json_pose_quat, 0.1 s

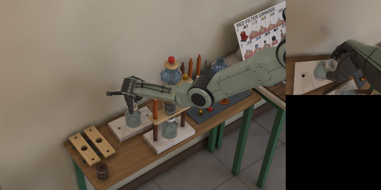R 753 61 139, 0 0 -100, 61 -79 0, 49, tips 19 21 149, 31 89 150, 8 90 150, -13 51 67. Base. Camera -292 994 1509, 53 -51 -68, -71 -71 -2
{"arm": {"position": [0.753, 0.061, 0.139], "rotation": [0.002, 0.946, 0.323, 0.001], "gripper": 0.049, "thumb": [0.019, 0.021, 0.149], "index": [0.031, 0.089, 0.150], "middle": [0.008, 0.090, 0.150], "ring": [-0.013, 0.051, 0.067]}, "base": [0.000, 0.000, 0.000]}

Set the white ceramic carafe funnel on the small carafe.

{"arm": {"position": [0.753, 0.061, 0.144], "gripper": 0.058, "thumb": [0.020, 0.017, 0.149], "index": [0.031, 0.095, 0.150], "middle": [0.008, 0.095, 0.150], "ring": [-0.013, 0.049, 0.075]}}
